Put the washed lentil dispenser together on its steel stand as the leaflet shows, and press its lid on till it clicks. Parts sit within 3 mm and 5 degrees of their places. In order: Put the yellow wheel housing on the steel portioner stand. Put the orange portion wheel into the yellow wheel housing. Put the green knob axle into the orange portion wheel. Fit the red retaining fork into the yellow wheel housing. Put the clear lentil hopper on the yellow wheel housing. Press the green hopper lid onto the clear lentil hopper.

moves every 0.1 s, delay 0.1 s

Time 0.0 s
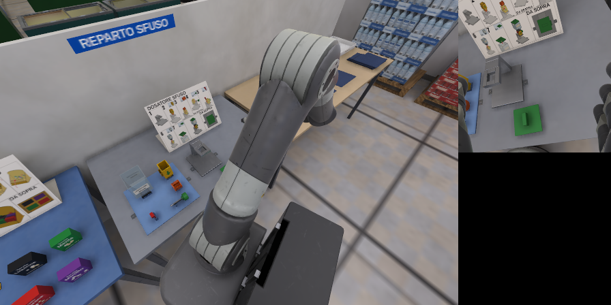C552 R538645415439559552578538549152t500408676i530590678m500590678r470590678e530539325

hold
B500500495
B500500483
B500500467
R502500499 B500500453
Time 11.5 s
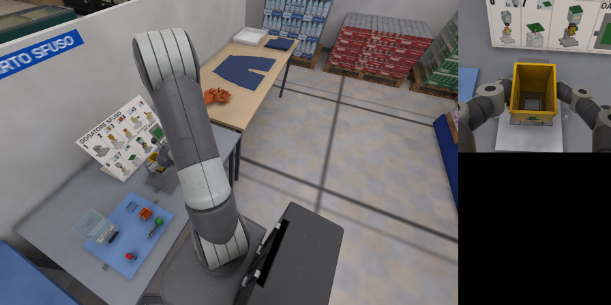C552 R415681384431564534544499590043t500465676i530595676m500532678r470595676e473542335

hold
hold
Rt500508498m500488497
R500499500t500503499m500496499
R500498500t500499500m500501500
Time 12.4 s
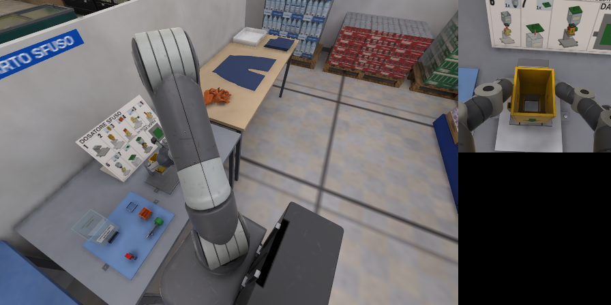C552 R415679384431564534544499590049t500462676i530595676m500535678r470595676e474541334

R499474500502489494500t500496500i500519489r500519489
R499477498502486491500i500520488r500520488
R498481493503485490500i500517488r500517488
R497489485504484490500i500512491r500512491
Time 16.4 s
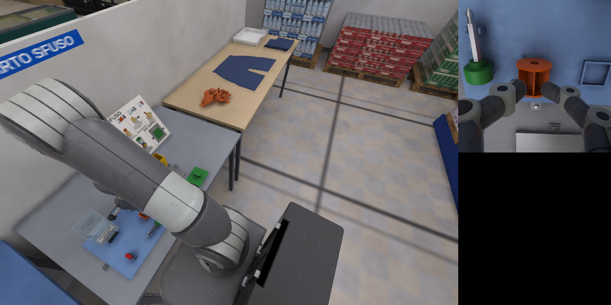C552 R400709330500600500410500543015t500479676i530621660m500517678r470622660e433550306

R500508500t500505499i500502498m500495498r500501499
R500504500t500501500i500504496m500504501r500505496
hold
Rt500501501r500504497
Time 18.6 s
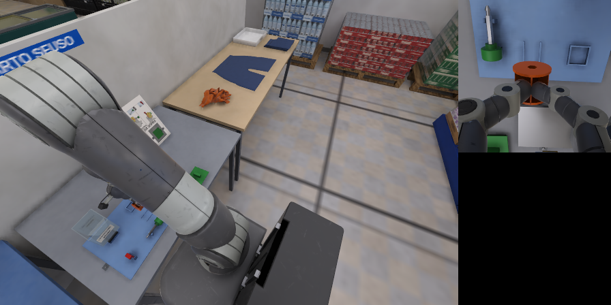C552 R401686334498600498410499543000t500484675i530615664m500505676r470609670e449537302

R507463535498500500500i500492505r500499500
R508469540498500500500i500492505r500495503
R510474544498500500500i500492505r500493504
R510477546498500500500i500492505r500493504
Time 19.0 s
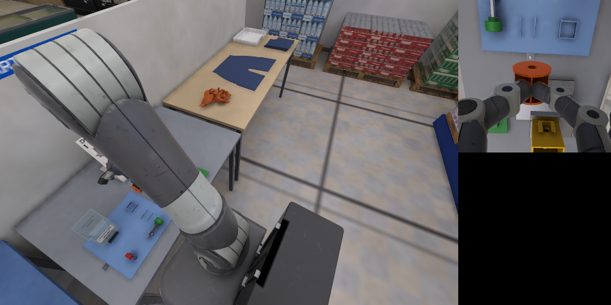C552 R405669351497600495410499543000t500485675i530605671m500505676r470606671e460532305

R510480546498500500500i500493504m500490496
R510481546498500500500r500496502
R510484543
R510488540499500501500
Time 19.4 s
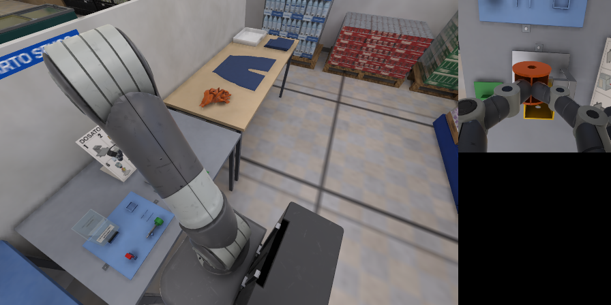C552 R409660369496600492410500543000t500485675i530598675m500505676r470601674e460534311

R508498533499500501500r500497501
R506510525499500501500
R503517515
R501517507500500500500r500497501
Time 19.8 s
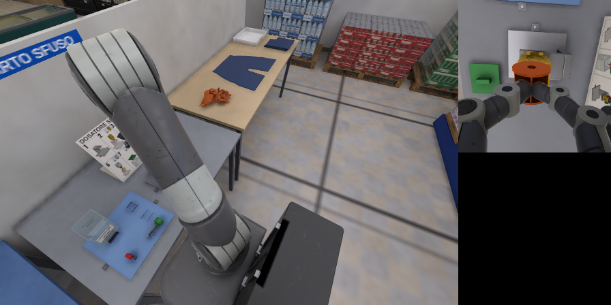C552 R412659383495599490410500543000t500485675i530597676m500505676r470597675e459538319

R500510501
hold
hold
hold
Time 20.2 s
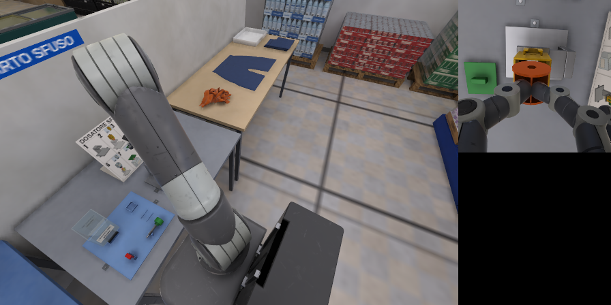C552 R412664385495599490410500543000t500485675i530597676m500505676r470594676e457540322

R500502500500501502500
R501504500500501503500
R501506500
R500506500
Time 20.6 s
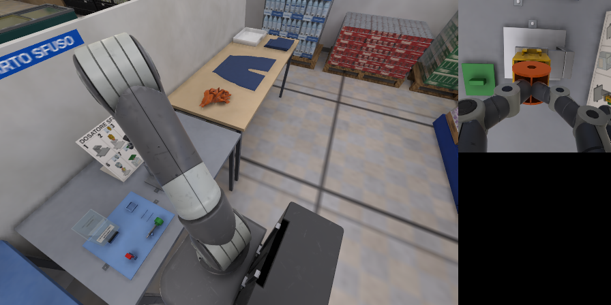C552 R412665385493599490410498544000t500485675i530597676m500505676r470594676e458540322

R500504501
R501501502
R502500503
R501501502502500499500
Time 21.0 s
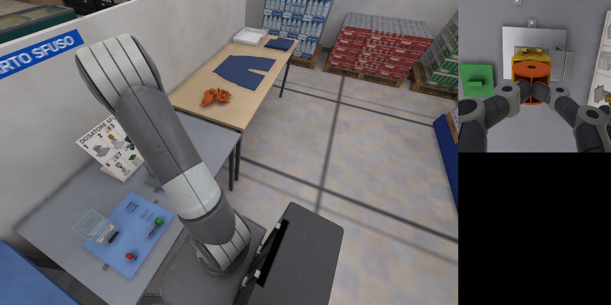C552 R413667386493599490410498544000t500485675i530597676m500505676r470594676e458540323

R499504499504500498500
R498507496506500497500
R498510495506500497500
R498514496505500498500
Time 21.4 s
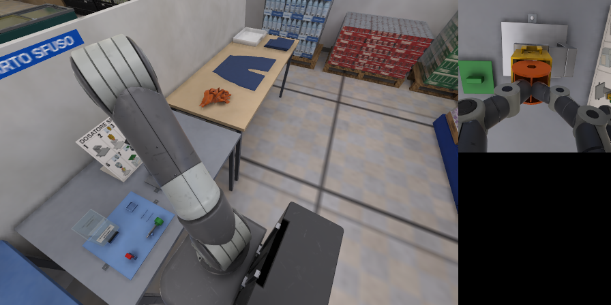C552 R412669386495600495410498543000t500485675i530597676m500505676r470594676e456540321

R499517497503500499500
R500517499
R499513500
R500509500
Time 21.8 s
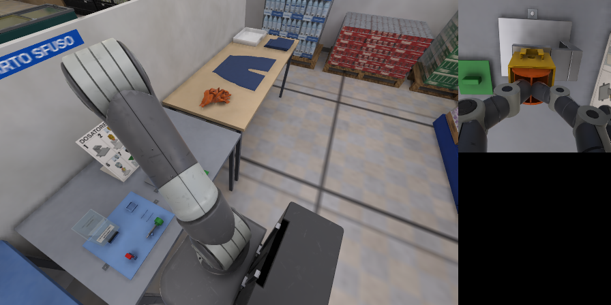C552 R412676385497600500410498544000t500485675i530597676m500505676r470594676e453542321

hold
hold
hold
hold
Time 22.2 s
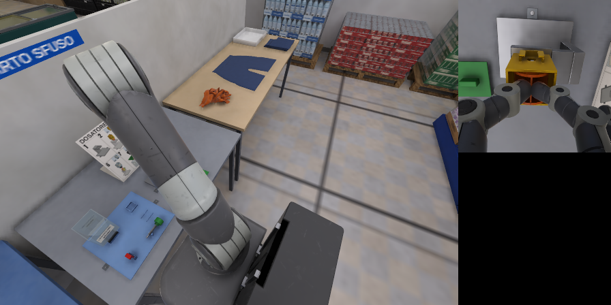C552 R412678385497600500410497543000t500485675i530597676m500505676r470594676e452543322

Rt500505498m500492496
R500499499t500502500m500497499
R500498499t500499500m500501500
R500497500t500498500m500502500
R500494500t500497500m500503500
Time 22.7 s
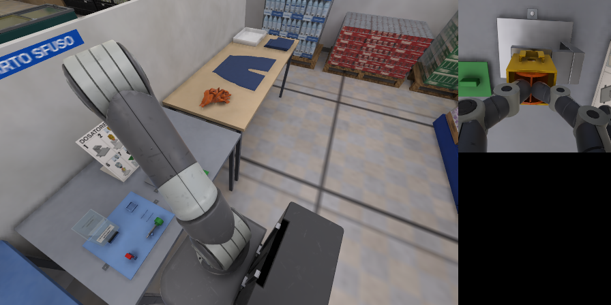C552 R412677384497600500410497543000t500483675i530597676m500506676r470594676e453542322

R500490500
R500485500i500507497m500506501r500507497
R500483500t500500501i500516491m500507501r500518490
R500489500i500515490m500507501r500520489
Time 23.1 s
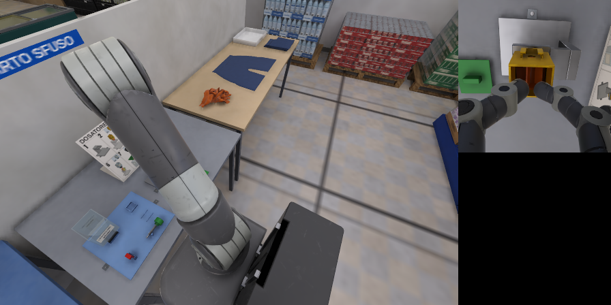C552 R412672384497600500410497543006t500481675i530601674m500510677r470598675e454541320

Ri500511493r500518488
Ri500513490m500503501r500514490
Ri500512491r500510492
R500498500t500496500i500508493m500505501
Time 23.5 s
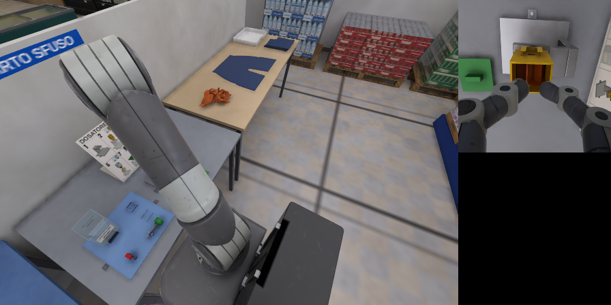C552 R412671384497600500410497543011t500481676i530618663m500516678r470621661e455540319

R501492498498500501500t500487499i500504496m500513500r500502498
R501488493495499503500t500479500i500503497m500520500
R503495483493499505500t500479500i500505496m500521500r500501499
R505506473491500505500t500485500m500514500r500503497
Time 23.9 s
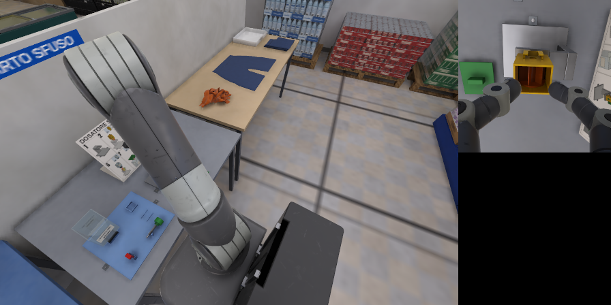C552 R412667382494600495410497543039t500468676i530621660m500531678r470622659e457539319

R506517464490500505500i500503497
R506523459489500506500
R507525457489499507500
R507525457489499507500
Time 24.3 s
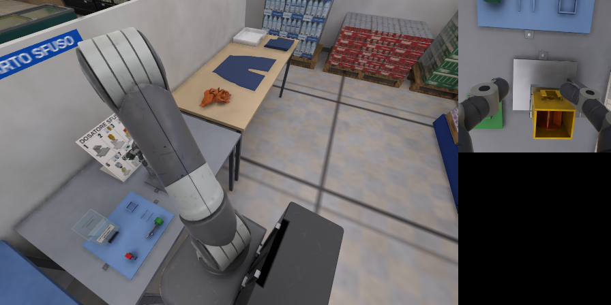C552 R415675365486597480410496543060t500457676i530624657m500541678r470622659e462537321

R507525457489500507500
R507525457489500507500
R507525457489499507500e501510518
R507526458489499506500
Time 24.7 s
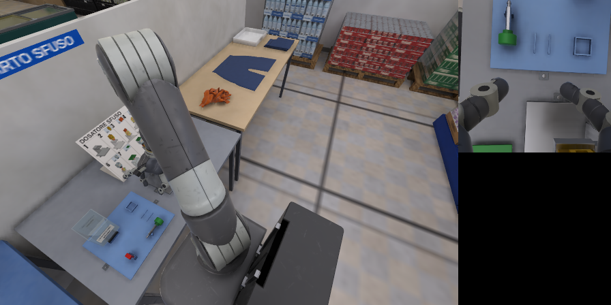C552 R417686346476591465410493543061t500457676i530625657m500541678r470622659e464539326

R506530460489500506500
R506533466489500507500
R505534475489500507500
R504533483490500506500
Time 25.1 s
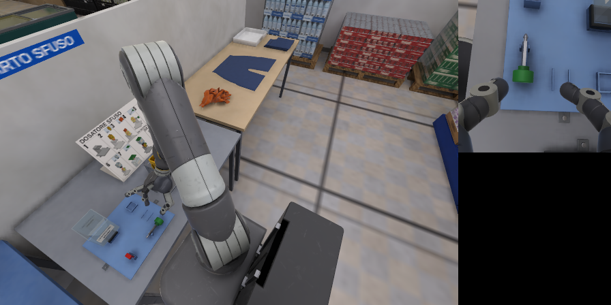C552 R420699329469581451410492543061t500457676i530625657m500541678r470622659e464548339

R502528491493500504500
R501521496496500503500
R501511499498500502500
hold
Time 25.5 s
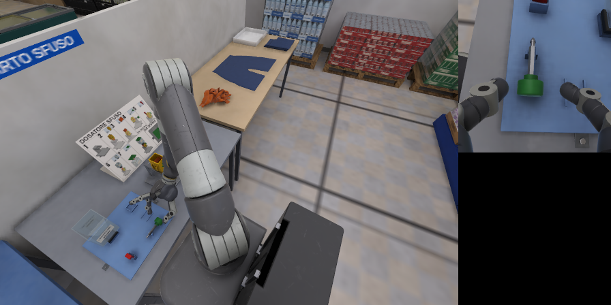C552 R420710325464574443411491544061t500457676i530625657m500541678r470622659e465562353

hold
hold
R499506498t500504500m500496500r500502498
R497512496t500505500m500495500
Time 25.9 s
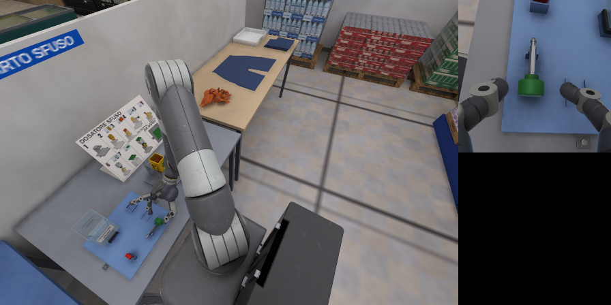C552 R420710325464574443411490544060t500457676i530625657m500541678r470622659e465563354

R497516495t500505500m500495500
R498517496t500505500m500495500r500503497
R500516498t500505500m500495500
R500512499t500505500m500495500
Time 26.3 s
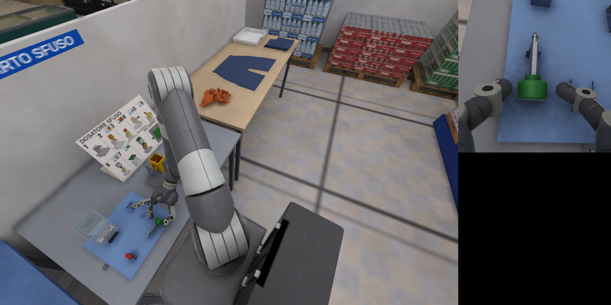C552 R419718323464574443410491544049t500462676i530625657m500535678r470621660e464569358

R500507499t500506500m500495500
Rt500506500m500495500
Rt500506500m500495500
Rt500505500m500495500
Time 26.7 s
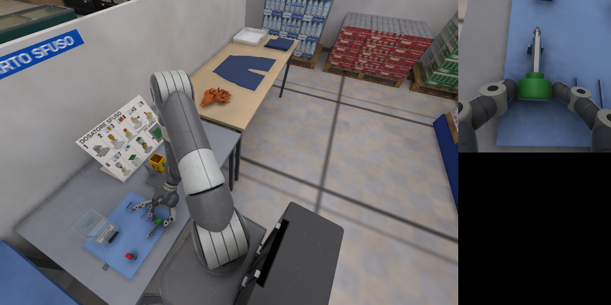C552 R419720323464574443411490544037t500468676i530625657m500529678r470621660e463572360

Rt500502499m500497499
Rt500506498i500496504m500490497r500501499
R499498500t500510497i500493506m500484495r500497502
R500488500t500512496i500493506m500482494r500494505
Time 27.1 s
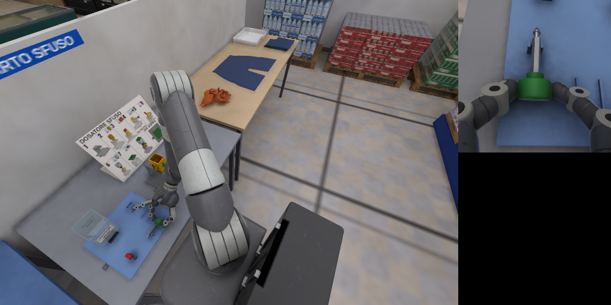C552 R419720323464574443411490544034t500470676i530623658m500528678r470620661e463572360

R500475500t500512496i500492506m500482494r500493505
R501462501501500501500i500492506r500495504
R501453503501500502500i500492506r500496503
R503450509501499502500i500492505m500482494r500494504e513459469
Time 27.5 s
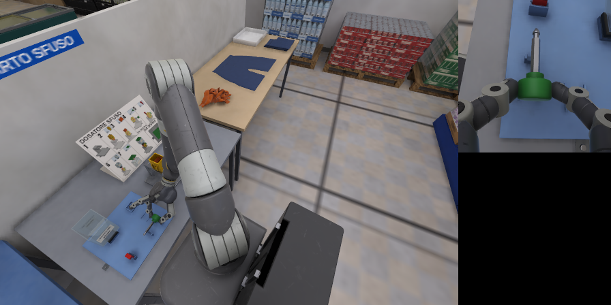C552 R420705324463574444411488544033t500471675i530612667m500527678r470611668e467558351

R505452516500499502500i500492505r500497502e514464469
R507457525500500502500i500492505e516473475
R509461533500500503500i500492505r500499501
R510467540500499503500
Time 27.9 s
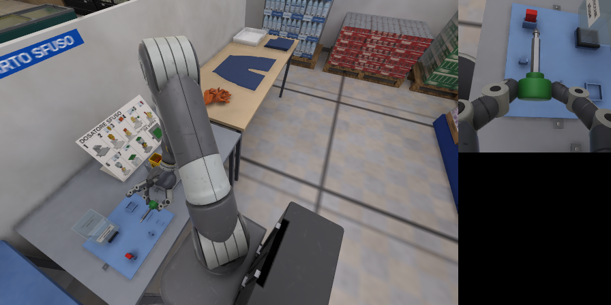C552 R422687332461574445411485543033t500471675i530604672m500527678r470608671e473546341

R512473544500499502500
R512478546500500502500i500499500r500501499
R512481548501500502500
R513484550
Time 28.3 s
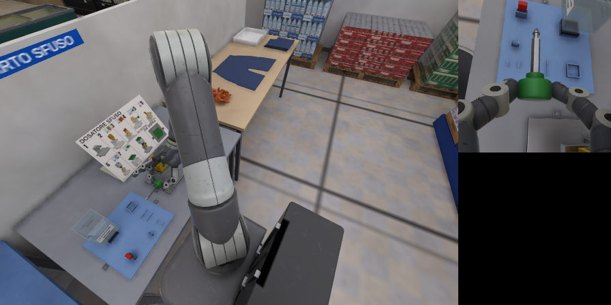C552 R427675351458573446412481543033t500471675i530599675m500527678r470607671e479542338

R512488550501500502500i500498501r500497502
R511492550501500502500
R512495551501500502500
R511499551501500502500
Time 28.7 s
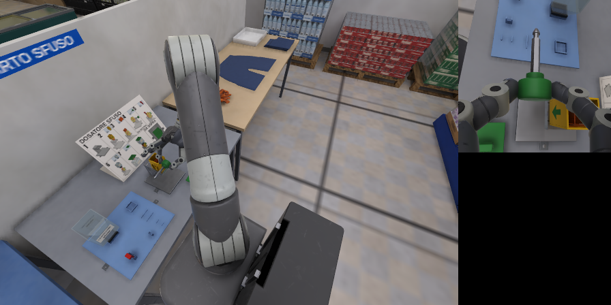C552 R432670374457573447412478542033t500471675i530598675m500527678r470605672e483546344

R511502551501500502500i500498500r500501499
R508506551501500503500
R505510550502500503500i500498500r500500499
R497519545502500502500r500498501
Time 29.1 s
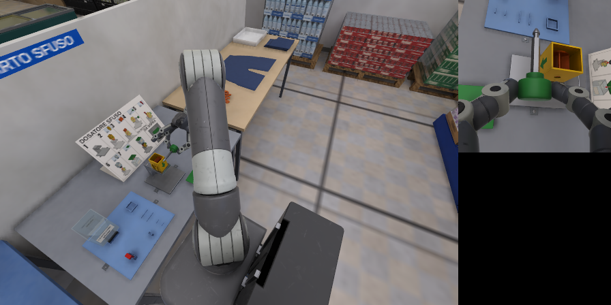C552 R436671396454572448413474541033t500471675i530595676m500527678r470605672e486558356

R489526538502500502500r500496502
R483530526502500503500r500494503
R481529515
R483524506502501502500
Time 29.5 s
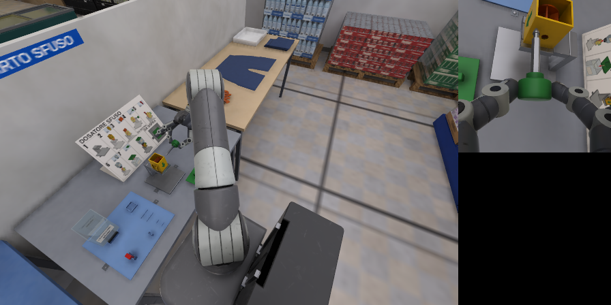C552 R432683411453572449413471540033t500471675i530595676m500527678r470600674e484575367

R486517502r500497501
R492509500
Rr500497501
hold
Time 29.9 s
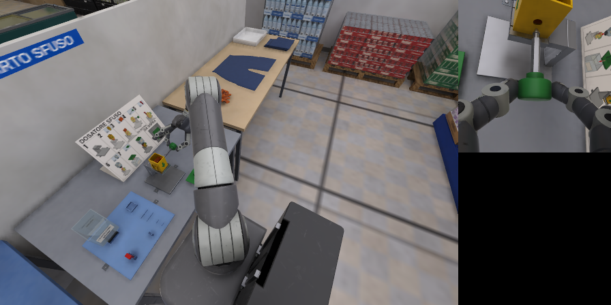C552 R427689412451572450414469540033t500471675i530595676m500527678r470596676e482582370

hold
R500500499501501501500
R500500498501502502500
R499500496
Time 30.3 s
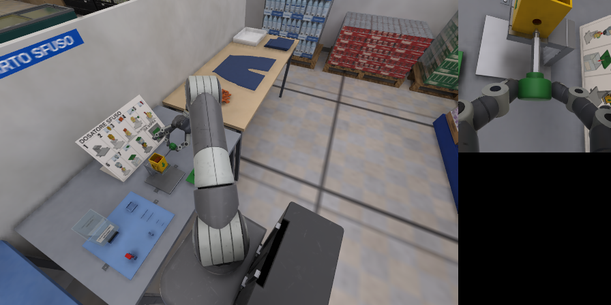C552 R427689412449571451415468541033t500471675i530595676m500527678r470595676e483580369

R497500494
R494500489e495491495
R493499484e494488494
R492499482e495488493
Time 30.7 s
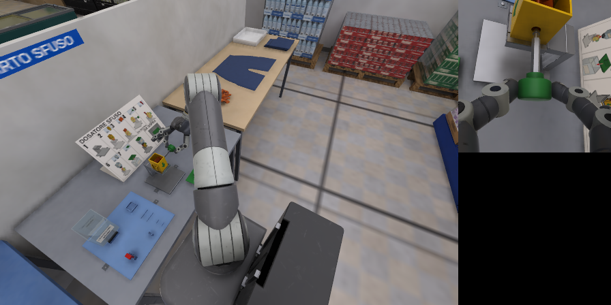C552 R425689408449571452415467542033t500471675i530595676m500527678r470595676e482579368

R492499482
R491500481
R491499482
R492500483
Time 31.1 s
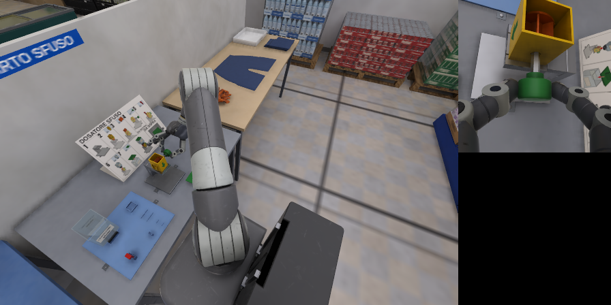C552 R421689399449571452415467542033t500471675i530595676m500527678r470595676e480572365

R493500485
R496500491498500497500
R498499497497500494500
R498499500496500491500
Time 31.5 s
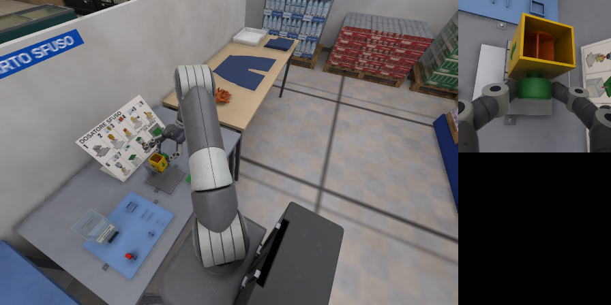C552 R419689395451572451414471542033t500471675i530595676m500527678r470595676e478570363

R498499501495500490500
R499500501496500492500
R500500500497500494500
hold
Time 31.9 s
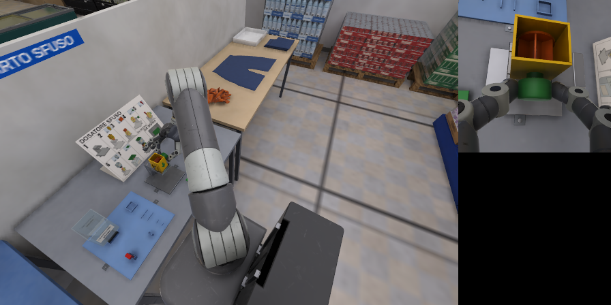C552 R418689395461575446411486544033t500471675i530595676m500527678r470595676e472573363

hold
hold
hold
hold
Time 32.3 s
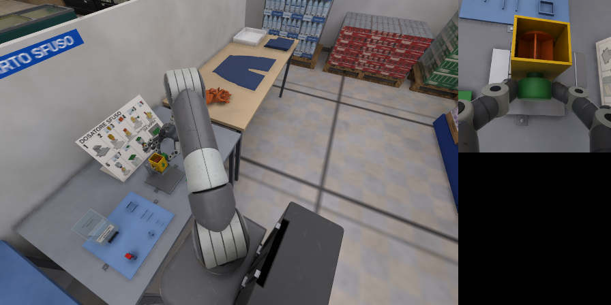C552 R418689395462575446411486544033t500471675i530595676m500527678r470595676e471573363

R499500500497500495500
R498500501495500490500
R497500501495500488500
R498500500495500489500
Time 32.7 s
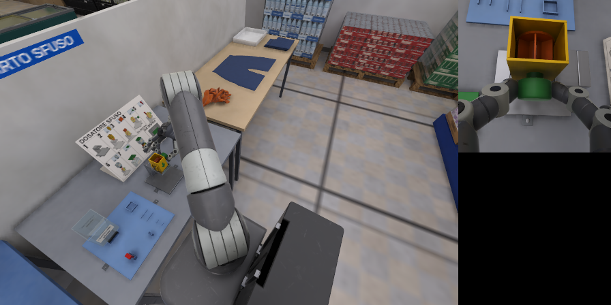C552 R418689395469576442410497544033t500471675i530595676m500527678r470595676e468575363

R499499500497500494500
R500500500
R501499500502500505500
R502500499504500510500
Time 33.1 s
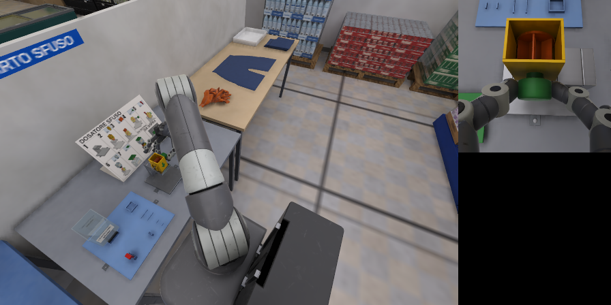C552 R418689395474576440410505544033t500471675i530595676m500527678r470595676e464578363

R502500499506500511500
R502500499505500510500
R500499500503500507500
hold
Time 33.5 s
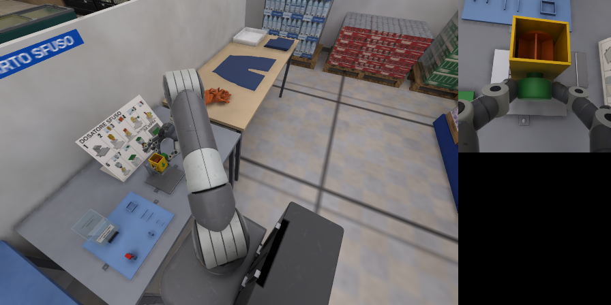C552 R418689395463575445411488544033t500471675i530595676m500527678r470595676e470573363

hold
hold
R500499500497500493500
R499499501494500487500
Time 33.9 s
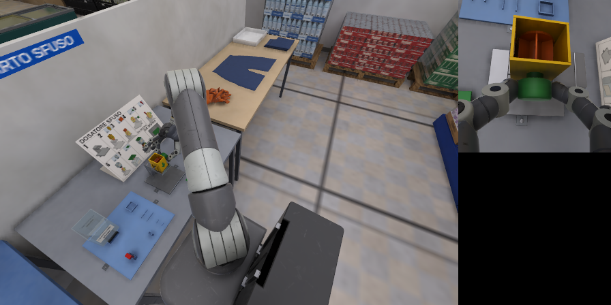C552 R418689395463575445411488544033t500471675i530595676m500527678r470595676e471573363

R497501500493500485500
R497501500493500486500
R499500500496500491500
R500500500499500498500
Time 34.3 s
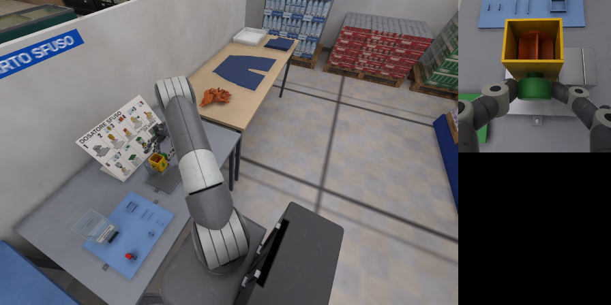C552 R418689395478575438411511544033t500471675i530595676m500527678r470595676e464579363

R501500499502500506500
R502500499505500511500
R502499500507500514500
R501499499507500513500
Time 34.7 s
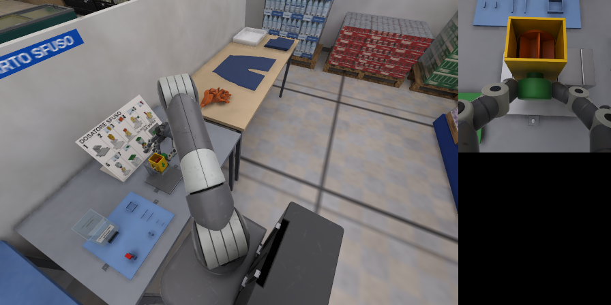C552 R418689395471575441410500544033t500471675i530595676m500527678r470595676e466577363

R502499499504500508500
hold
hold
hold
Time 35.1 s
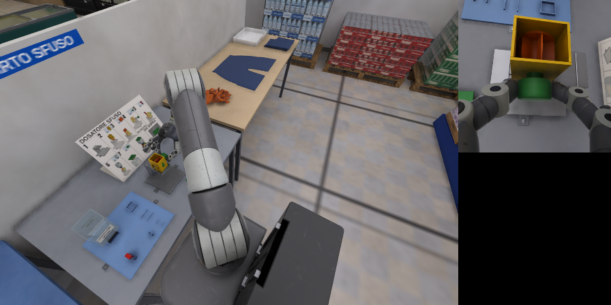C552 R418689395463575445411488544033t500471675i530595676m500527678r470595676e471573363

R500500500
R500500500501500502500t500511497m500481493
R501500500503500506500
R502500500504500508500
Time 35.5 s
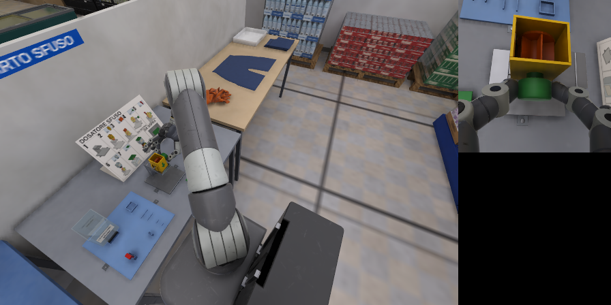C552 R418689395462575446411486544033t500471675i530595676m500527678r470595676e472573363

R502499499504500508500
R500500499503501506500
R500500500
R500499500500500501500
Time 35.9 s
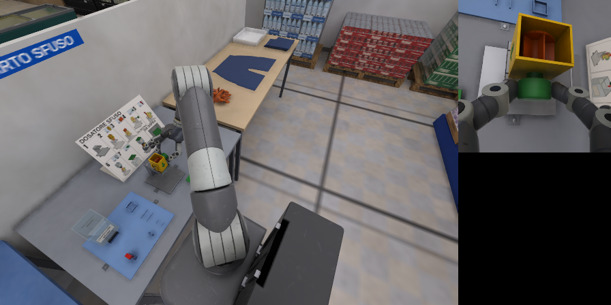C552 R419689395454573450413475543033t500471676i530595676m500527678r470595676e477571363

R500499500
hold
hold
R501500500502500503500e503497499
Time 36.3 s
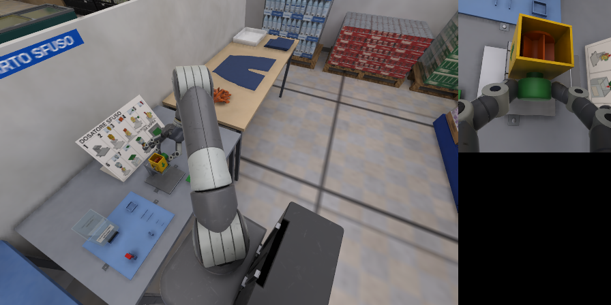C552 R419689395453573450413474543033t500471676i530595676m500527678r470595676e477571363

R501500500504500507500e507497500
R501500500504500508500
R501500499503500507500
R501500500502500504500
